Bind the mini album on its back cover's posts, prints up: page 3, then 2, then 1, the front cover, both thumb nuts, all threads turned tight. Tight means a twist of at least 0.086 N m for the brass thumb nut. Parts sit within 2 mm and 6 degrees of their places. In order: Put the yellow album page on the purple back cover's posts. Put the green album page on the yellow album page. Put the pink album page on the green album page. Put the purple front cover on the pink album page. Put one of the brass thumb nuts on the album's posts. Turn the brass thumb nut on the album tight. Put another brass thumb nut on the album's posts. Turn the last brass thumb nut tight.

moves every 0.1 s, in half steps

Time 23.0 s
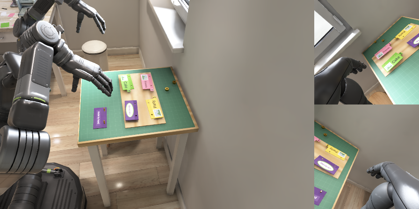C544 R452626391500600500600500509096t515488623i521606624m504606625r487607622l472604602e433606314 L427629500500600500400500492096t515512623i521394624m504394625r487393622l472396602e347634503

R497498497 L497498497
B497504495
B490514482
B481527465
L493498505 B473539450
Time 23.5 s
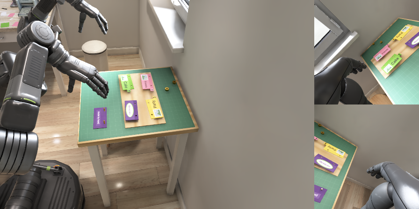C544 R448626389499600500600501501096t515488623i521606624m504606625r487607622l472604602e426605315 L430629500499600500400499499096t515512623i521394624m504394625r487393622l472396602e349634508

B470545444
R498498503 B470544444
B473539450
B480529462
B490515480
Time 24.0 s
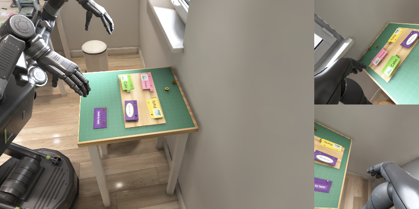C544 R434626392500600500599500484096t515488623i521606624m504606625r487607622l472604602e398606321 L436629505500600500401500516096t515512623i521394624m504394625r487393622l472396602e359634525

hold
hold
L500496496
hold
hold
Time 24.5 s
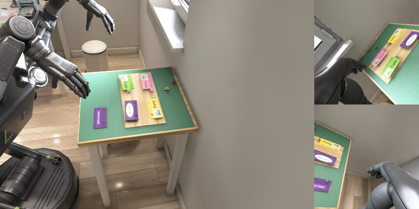C544 R434626391500600500599500484096t515488623i521606624m504606625r487607622l472604602e397606322 L436629503500600500401500516096t515512623i521394624m504394625r487393622l472396602e360634525

hold
hold
hold
hold
hold
hold
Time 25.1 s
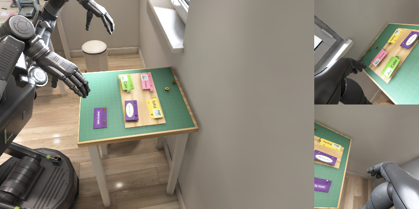C544 R434626391500600500599500484096t515488623i521606624m504606625r487607622l472604602e397606322 L436629504500600500401500516096t515512623i521394624m504394625r487393622l472396602e360634525

Lr500503501
Li501500500m501500500r500525500l501510505
Li502500500m502500500r501555484l504540505
Li502500500r502558458l507562483
Lr502536448l506550456
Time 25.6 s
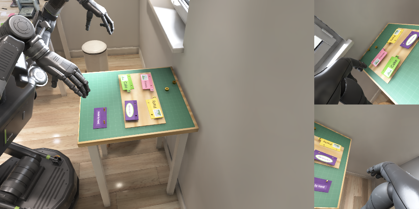C544 R434626391500600500599500484096t515488623i521606624m504606625r487607622l472604602e397606322 L436629504500600500401500516096t515512623i523395624m506394625r489456592l478452597e360634525

Lr501511463l503522457
Ll500501478
Ll500500494
Ll501500498
Rr500498500 Ll501500498
Ri501500500m501500500r500475500l501490505 Ll501500498
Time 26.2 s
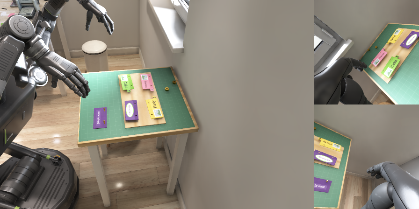C544 R434626391500600500599500484096t515488623i521606624m504606625r487604622l472604602e397606322 L436629504500600500401500516096t515512623i523394624m506394625r490460566l479461562e360634525

Ri502500500m502500500r501445484l504460505 Ll500500498
Ri502500500r502442458l507438483
Rr502464448l506450456
Rr501489464l503478457 Ll500499499
Rr501499485l500499478
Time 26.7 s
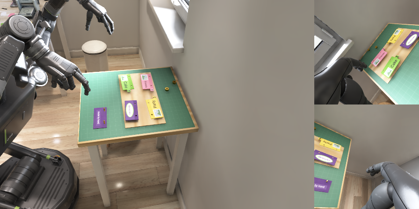C544 R434626391500600500599500484096t515488623i523606624m506606625r490540569l479538565e397606322 L436629504500600500401500516096t515512623i523394624m506394625r490460566l478461560e360634525

Rl500500494
Rt500503501i500494501m500497500l500501496 L500502500t500497501i500506501m500503500
Rt500509501i500488501m500491500r500500499 L505520503t500491501i500512501m500509500
Rt500512501i501491501m500488500 L515544505t500488501i501509501m500512500
Rt500506500i501495500m500489500 L526570510t500494500i501505500m500510500
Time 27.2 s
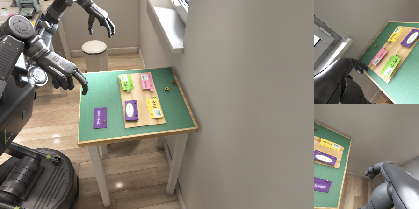C544 R434626391500600500599500484085t515497624i523595626m506598625r490540566l478539560e397606322 L438633504500600500401500516085t515503624i523405626m506402625r490460566l478461560e361638527

Rt500504500i500497500m500495500 L532586513t500496500i500503500
Rt500505501 L537594511t500496501e533588523
Rt500514501i499493500m500495500r500501498l501500498 L540592504t500486501i499507500m500506500r500499498l501500498e506554512
Rt500503500i500499500m500498500r500501500l501500499 L547588489500496500500t500496500i500501500m500502500r501500500l501500500
Rt500507500i500496500m500495500r500500498l500500498 L552578474500492500500t500492500i500504500m500505500r500500498l501500499
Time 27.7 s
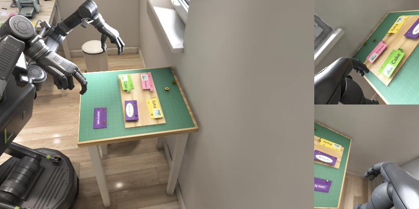C544 R434626391500600500599500484068t515507625i523589626m506590625r490541565l479540559e397606322 L450660505500600499401500515067t515493625i523411626m506411625r490460566l479461559e366654532

Rt500494499i500503500m501502500r500500501l500500501 L561562452500490500500t500506499i500497500m501497500r500500501l500500501
L565546438503490499500
L561528434501490498500e635592483
Rm500501500 L553514437500490500500m500499500e630584469
L552504429500488500500
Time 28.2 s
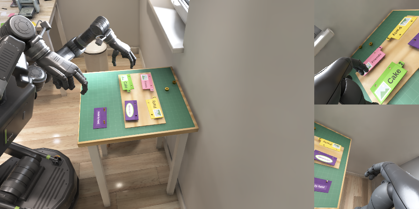C544 R435626391500600500599500484074t515502624i523591626m507591625r490541566l479539560e397606322 L465670492500600499400500507074t515498624i523409626m507408625r490460566l479461559e391670528

L558504421501486498500
L563508415501486498500e601518442
L564510413501488498500e584500445
L563508415501488498500e572486448
L562510417500486500500e571490441
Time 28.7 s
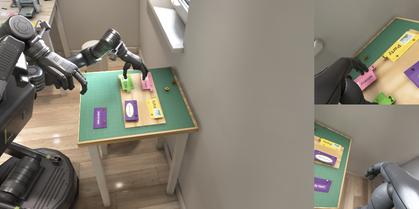C544 R434626391500600500599500484074t515502624i523592626m507591625r490541566l479539560e397606322 L484672468500600500400500493074t515498624i523408626m507408625r490460566l479461560e417673514

L565508416501486498500e573494431
L563510415501486498500e569500425
L563512415501486498500e561498423
L563508415499486497500
L558514421499488497500
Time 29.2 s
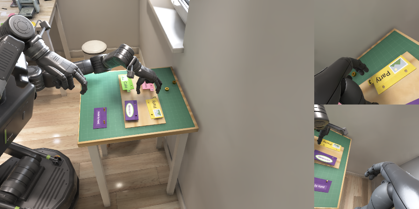C544 R434626391500600500599500484074t515502624i523592626m507591625r490541566l479539560e397605322 L501675446501600500402501480075t515498624i523408626m507408625r490460566l479461560e434671494

L552522429501490498500
L539530448501492498500
L521532470
L508526488
hold
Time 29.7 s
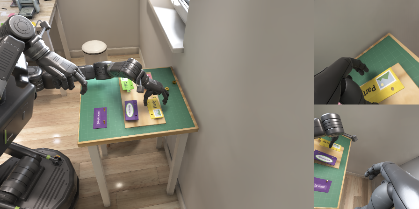C544 R434626391500600500599500484074t515502624i523592626m507591625r490541566l479539560e397605322 L509683436501600500403501476075t515498624i523408626m507408625r490460566l479461560e440674483

hold
L496496498500498500500
hold
L498498499500500500500
hold
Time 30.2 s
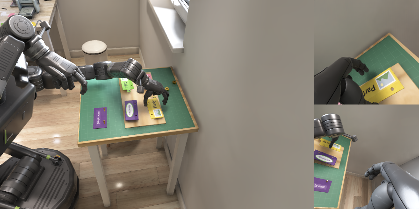C544 R434626391500600500599500484074t515502624i523592626m507591625r490541566l479539560e397605322 L509683436501600500403501475075t515498624i523408626m507408625r490460566l479461560e440674483

hold
R495496497
hold
hold
hold
L496506498
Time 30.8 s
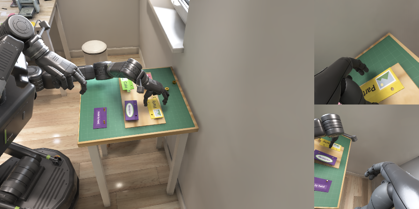C544 R434626391500600500599500484075t515502624i523592626m507591625r490541566l479539560e397605322 L509683436501600500403501475075t515498624i523408626m507408625r490460566l479461560e440674483

L496516498
L496522498
L497520496
L497518496
L497516496
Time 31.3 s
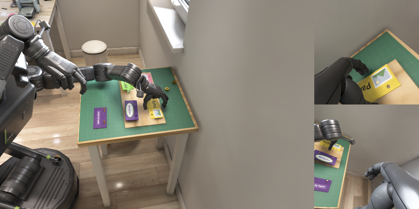C544 R434626391500600500599500484075t515502624i523592626m507591625r490541566l479539560e397605322 L508689436501600500403501475075t515498624i523408626m507408625r490460566l479461560e439677484

L498508499
L498500499
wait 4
L496494498
hold
hold
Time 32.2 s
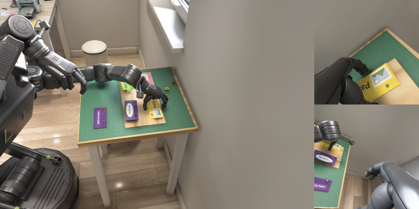C544 R434626391500600500599500484075t515502624i523592626m507591625r490541566l479539560e397605322 L508690436501600500403501475075t515498624i523408626m507408625r490460566l479461560e439678484

hold
L497498496t500496500i500502500m500503500
Lt500491500i500507500m500508500
Lt500487500i500511500m500512500
L498498499t500495500i500511500m500510500
Lt500501500i500504500m500501500
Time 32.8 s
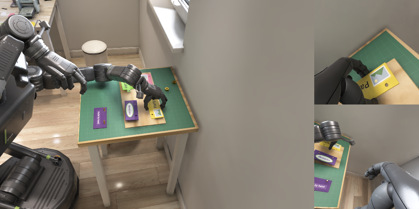C544 R434626391500600500599500484075t515502624i523592626m507591625r490541566l479539560e397605322 L508690436501600500403501475057t515490624i523418626m507418626r490460566l479461560e439678484

Lt500497500i500499500m500500499
Lt500491500i500499500m500501500r500500497l500500498
Lm500502500
L498494499i500502500m500504500r500500497l501500497
L496474498500502500500t500495500i500503500m500505499r500500497
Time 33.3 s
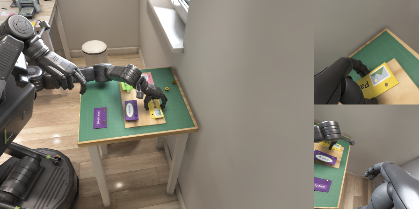C544 R434626391500600500599500484075t515502624i523592626m507591625r490541566l479539560e397605322 L508690436501600500403501475057t515488624i523416626m507417626r490460564l478461558e439678484

L495454497500506500500r500500497l501499498
L488448497500514500500r500500497l500500498
L478458494500528500500e495482515
L466474492500546500500t501494500r500499498l500499498
L454490489500564500500
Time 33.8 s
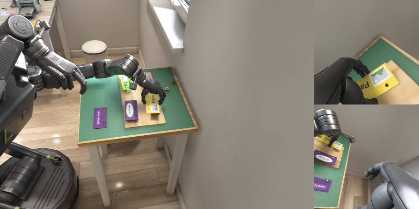C544 R434626391500600500599500484075t515502624i523592626m507591625r490541566l479539560e397605322 L505680435501600500400501491057t515489625i524417626m507418625r490460560l479460554e438674487

L447498486500574500500
L445498485500578500500
L445498485500578500500
L445498485500578500500
L443498484499580502500
